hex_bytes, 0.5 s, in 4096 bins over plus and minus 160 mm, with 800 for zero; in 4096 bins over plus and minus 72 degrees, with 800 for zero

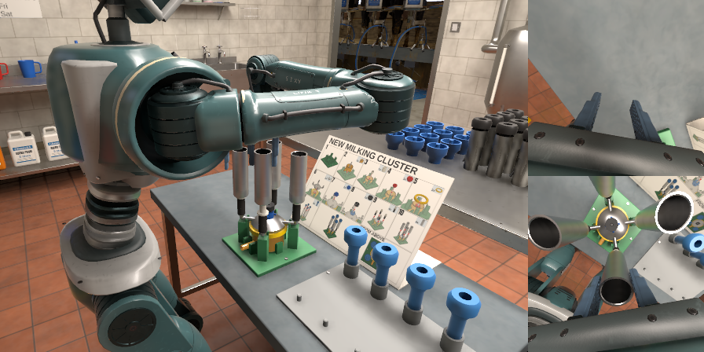R 0 308 796, 0 100 0, 99 0 -11, 43. L -157 467 1154, 0 100 0, 100 0 -9, 46. Base. Camera 601, 0 40 92, 100 -1 0

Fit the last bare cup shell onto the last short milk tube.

7FF7FC901800800800B3D80080080080080080093F800800800
